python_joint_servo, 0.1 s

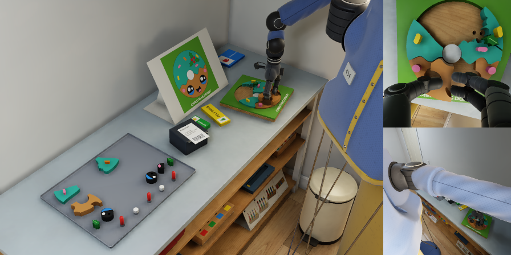R joints 88 129 -125 125 -59 -20 -154, 96 -693 53, -2 -1 -100, -59 -81 2, 15, tips 0 -20 159, 15 18 161, -15 18 160. Torso joints 860. Camera 851 949 1276, -18 -76 -63, -98 22 1
arm.servo_j([1.543, 2.259, -2.185, 2.181, -1.036, -0.350, -2.684])
arm.gripper.move(0.015)
arm.move_thumb(0.000, -0.020, 0.159)
arm.move_index(0.015, 0.018, 0.161)
arm.move_middle(-0.015, 0.018, 0.160)
torso.move(0.860)

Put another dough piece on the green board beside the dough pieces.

arm.servo_j([1.547, 2.254, -2.198, 2.172, -1.024, -0.348, -2.691])
arm.gripper.move(0.000)
arm.move_thumb(0.000, -0.010, 0.154)
arm.move_index(0.015, 0.010, 0.157)
arm.move_middle(-0.015, 0.011, 0.157)
